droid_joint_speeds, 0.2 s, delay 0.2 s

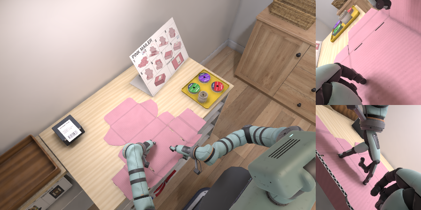R joints 30 23 -57 123 23 -103 89, 394 -9 56, 24 6 -97, 94 23 25, 30, tips 13 10 91, 13 68 92, 5 37 62. L joints 46 21 -29 72 91 -87 -25, 523 65 10, 0 -1 -100, -17 99 -1, 62, tips 13 12 103, 13 -90 103, 6 -36 63. Torso joints 272. Base. Camera 179 330 1131, 39 -38 -84, -72 -69 -2

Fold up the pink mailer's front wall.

[0.11, -0.03, 0.14, -0.35, -0.13, 0.07, 0.13, 0.65, 0.000, 0.000, 0.000, 0.000, 0.000, 0.000, 0.000, 0.000, 0.000, 0.00, -0.01, 0.00, -0.01, 0.00, 0.01, -0.01, 0.41, 0.000, 0.000, 0.000, -0.001, 0.016, 0.003, 0.000, 0.000, 0.000, 0.003, 0.000, 0.000, 0.00]
